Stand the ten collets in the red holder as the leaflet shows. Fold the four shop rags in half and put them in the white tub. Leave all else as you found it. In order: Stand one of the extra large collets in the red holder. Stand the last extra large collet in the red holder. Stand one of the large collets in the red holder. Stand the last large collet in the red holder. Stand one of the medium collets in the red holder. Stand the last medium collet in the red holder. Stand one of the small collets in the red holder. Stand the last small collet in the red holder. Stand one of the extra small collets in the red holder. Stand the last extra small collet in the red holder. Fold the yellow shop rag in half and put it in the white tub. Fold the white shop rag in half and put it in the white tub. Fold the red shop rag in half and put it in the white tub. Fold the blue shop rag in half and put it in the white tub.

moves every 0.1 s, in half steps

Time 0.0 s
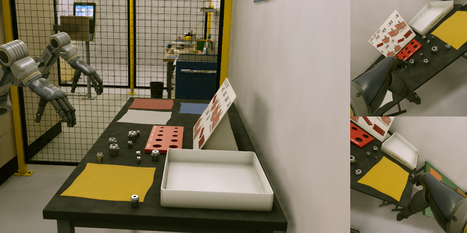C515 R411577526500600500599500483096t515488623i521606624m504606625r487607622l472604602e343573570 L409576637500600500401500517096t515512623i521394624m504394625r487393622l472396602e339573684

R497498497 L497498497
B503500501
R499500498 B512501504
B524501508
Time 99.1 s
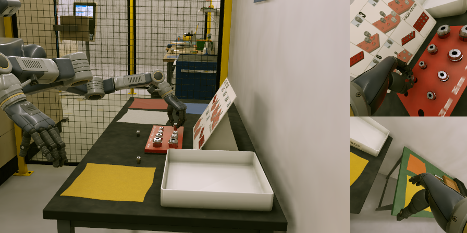C515 R424579458500600500594500466096t515488623i521606624m504606625r487607622l472604602e426537532 L507618658500600500413500550011t514466624i524439625m506443625r490457556l478458551e410579666

L499506502
L499506502
L498506499
L496506499
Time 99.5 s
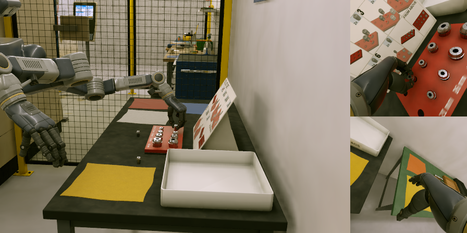C515 R424579458500600500594500466096t515488623i521606624m504606625r487607622l472604602e426537532 L507620659500600500413500550011t514466624i524439625m506443625r490457556l478458551e410580666

L496506499
L499506498
L499506498
L499504498
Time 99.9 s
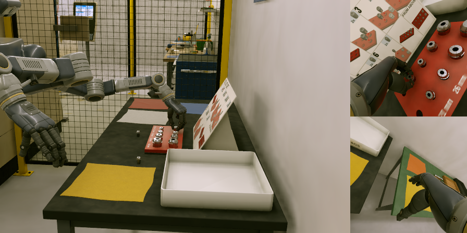C515 R424579458500600500594500466096t515488623i521606624m504606625r487607622l472604602e426537532 L507622659500600500413500550011t514466624i524439625m506443625r490457556l478458551e410581666

L496502499
L496502499
hold
hold
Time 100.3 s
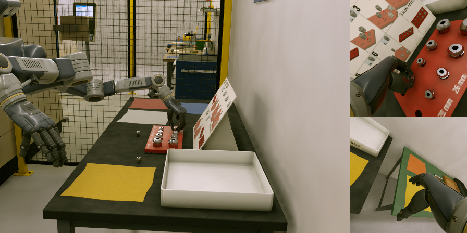C515 R424579458500600500594500466096t515488623i521606624m504606625r487607622l472604602e426537532 L507623659500600500413500550011t514466624i524439625m506443625r490457556l478458551e410581666

Lt502489497i498510496m500503498
hold
hold
L499496498
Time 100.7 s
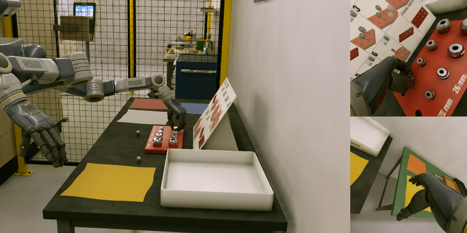C515 R424579458500600500594500466096t515488623i521606624m504606625r487607622l472604602e426537532 L507623659500600500413500550011t514467624i524440625m506443624r490457556l478458551e410581666

L497496497
L497496497
hold
Lm500501500
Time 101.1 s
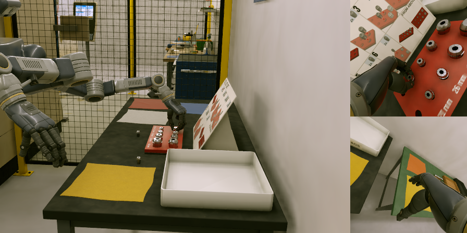C515 R424579458500600500594500466096t515488623i521606624m504606625r487607622l472604602e426537532 L507623658500600500413500550011t514467624i524440625m506443624r490457556l478458551e410581666

hold
Lt501491498i498507498
Lt501497499i499502499
Lt500501500i500499500m500500499
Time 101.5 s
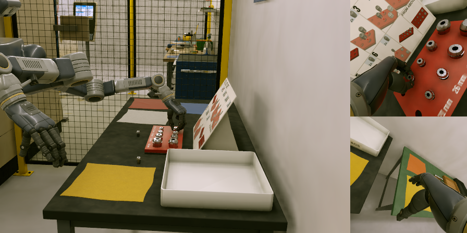C515 R424579458500600500594500466096t515488623i521606624m504606625r487607622l472604602e426537532 L507623658500600500413500550011t514467624i524440625m506443625r490457556l478458551e410581666

Lt500502500i500498500m500498500
Lt500503500i500497500m500496500
Lt500504500i500496500m500495500
Lt501507500i500493500m500490500r500501502l500501503
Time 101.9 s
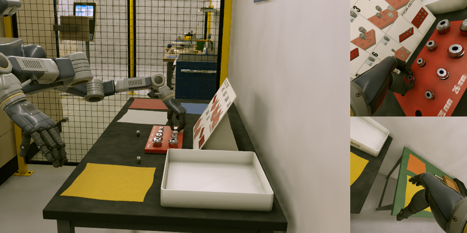C515 R424579458500600500594500466096t515488623i521606624m504606625r487607622l472604602e426537532 L507623658500600500413500550019t514471624i524436625m506439624r490457556l478458551e410581666

Lr500502506
Lr500501504l501502506
Lm501497501l500501503
Lr500500502
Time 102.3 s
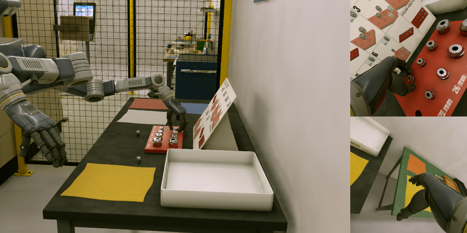C515 R424579458500600500594500466096t515488623i521606624m504606625r487607622l472604602e426537532 L507623658500600500413500550031t515476624i524430625m506431625r490459561l478460555e410581666

Ll500500502
Lr500500502
Lr500500502
Lr500500502l501500502
L499496498r500500502
L499482498
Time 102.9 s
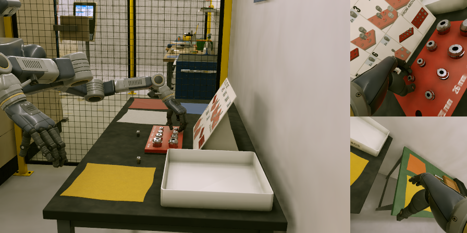C515 R424579458500600500594500466096t515488623i521606624m504606625r487607622l472604602e426537532 L507622658500600500413500550032t515477624i524430625m507430625r490459565l479461559e410581666

L495466496r500501501
L478454496500498500500r500501501
L458452493
L438468491500496500500e450512532
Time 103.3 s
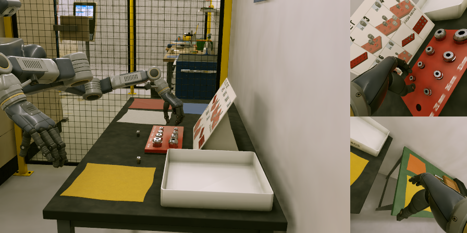C515 R424579458500600500594500466096t515488623i521606624m504606625r487607622l472604602e426537532 L501613657500600500413500549032t515477624i524430625m507430625r490460566l479460559e406580669

L427488488500496500500e435524532
L423498487500496500500e435530526
L423500487e439530518
R499500498 L425500487500498500500e440530513
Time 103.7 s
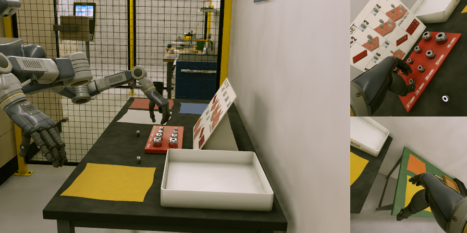C515 R424579458500600500594500466096t515488623i521606624m504606625r487607622l472604602e426537532 L485613655501600501411500546032t515477624i524430625m507430625r490460566l479460559e392586675

L422500489499496502500e439528510
L422498489498496501500e440526506
L425500487e441526502
L434512490500498500500
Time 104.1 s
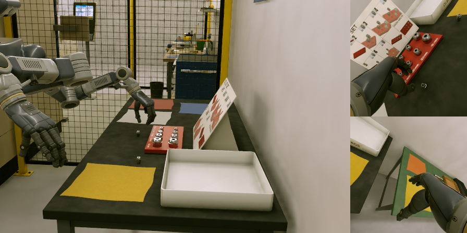C515 R424579458500600500594500466096t515488623i521606624m504606625r487607622l472604602e426537532 L468614653501600500410501544032t515477624i524430625m507430625r490460566l479460559e377593677

L448524492499496502500
L471528494
L490526497
L499516498500500500500
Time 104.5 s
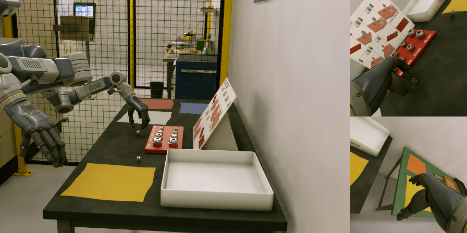C515 R424579458500600500594500466096t515488623i521606624m504606625r487607622l472604602e426537532 L463619652500600500409500542032t515477624i524430625m507430625r490460566l479460559e371598674

hold
hold
hold
L498510501
L498522501
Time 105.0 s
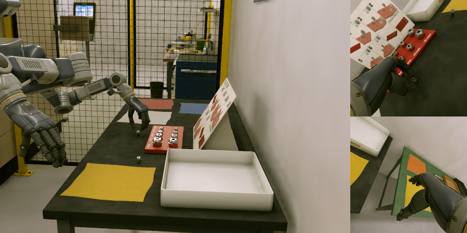C515 R424579458500600500594500466096t515488623i521606624m504606625r487607622l472604602e426538532 L463621652500600500409500542032t515477624i524430625m507430625r490460566l479460559e370599674

L498526501
L496524501
L496514501
L498504499
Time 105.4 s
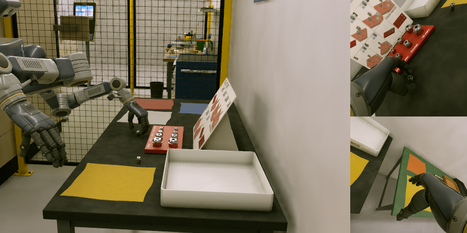C515 R424579458500600500594500466096t515488623i521606624m504606625r487607622l472604602e426538532 L463626653500600500409500542032t515477624i524430625m507430625r490460566l479460559e368602672

L499498498502500501500
L499498498
Lt500496500i500504500m500505500
Lt500495500
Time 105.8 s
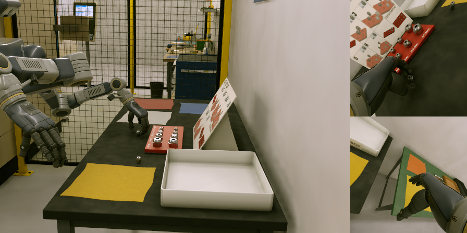C515 R424579458500600500594500466096t515488623i521606624m504606625r487607622l472604602e426538532 L463626653500600501409500542031t515476624i524431625m507431625r490460566l479460559e369602672

Li500504500m500505500
Lt500496500i500505500m500506500
Lt500496500m500505500
Li500505500m500506500
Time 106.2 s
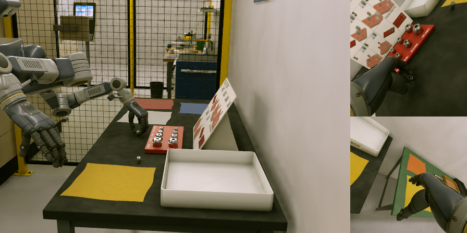C515 R424579458500600500594500466096t515488623i521606624m504606625r487607622l472604602e426538532 L463626653500600500409500542018t515470624i524437625m507438626r490460566l479460559e369602672

Lt500496500i500505500m500506500
Lt500496500i500505500m500506500
Lt500496500i500505500m500506500
Lt500498500i499501500m499502499
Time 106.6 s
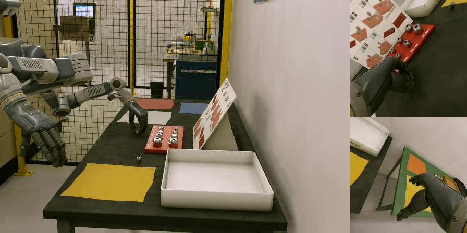C515 R424579458500600500594500466096t515488623i521606624m504606625r487607622l472604602e426538532 L463626653500600500409500542011t515468625i524441626m507444626r490460566l479460559e369602672

Lt501492497i499503498m499504497r500500499l500500499
Lt501486495i499505497m499505496r500500497l500500497
Lt501485495i499506498m500506497
Li499507498m500506497r500500497
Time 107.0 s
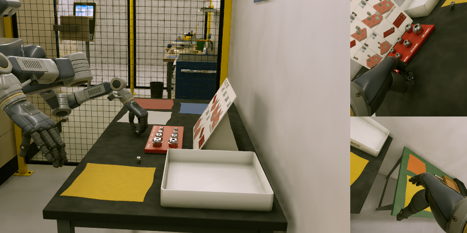C515 R424579458500600500594500466096t515488623i521606624m504606625r487607622l472604602e426538532 L463626653500600500409500542009t516466624i524441625m506444625r490460563l479460557e369602672

Lr500500497l501499498
Lt500488496l501499498
Lr500500497l501499498
L499496498l500500498
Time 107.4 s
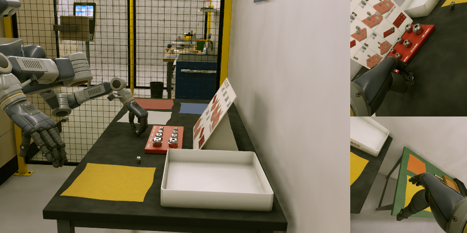C515 R424579458500600500594500466096t515488623i521606624m504606625r487607622l472604602e426538532 L463626653500600500409500542008t515466624i524441625m506444625r490460560l479459554e369602672

L498482499r500499497l500500498
L500466500e509480513
L507452506r500499498l500499498e517468519
L517446513500502500500e529462523
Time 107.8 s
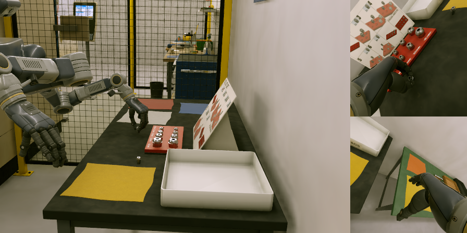C515 R424579458500600500594500466096t515488623i521606624m504606625r487607622l472604602e426537532 L464620654500600501409500542008t515466624i524441625m506444625r490459557l479459552e371598674

L534462526500504500500e539464517
L550484537500504500500r499499499e547470509
L557494541498504499500e549472503
L555498540499504498500e549472501
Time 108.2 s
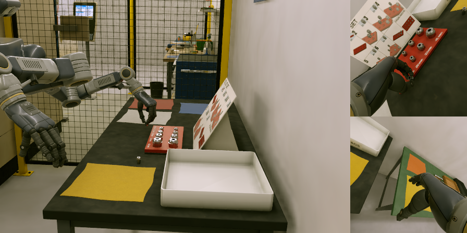C515 R424579458500600500594500466096t515488623i521606624m504606625r487607622l472604602e426537532 L474615661499600500411500545008t515466624i524441625m506444625r490458556l478458551e380591677

L555498540501504498500
L553498540502504499500
L550500537501504498500
L543506531501504498500
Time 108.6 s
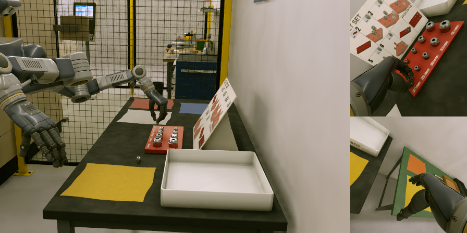C515 R424579458500600500594500466096t515488623i521606624m504606625r487607622l472604602e426537532 L486615670500600499412500548008t515466624i524441625m506444625r490458556l478458551e391585676

L528514518
L510518509
L499512502
hold
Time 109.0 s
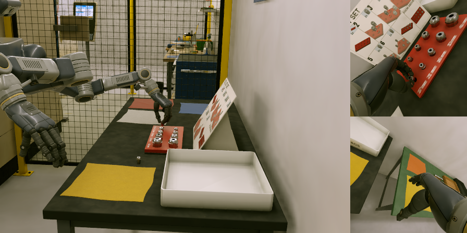C515 R424579458500600500594500466096t515488623i521606624m504606625r487607622l472604602e426537532 L490619673500600500413501549008t515466624i524441625m506444625r490458556l478458551e395584674

hold
hold
hold
L499500498500502500500
L499502498i498508497m500506498r500499499
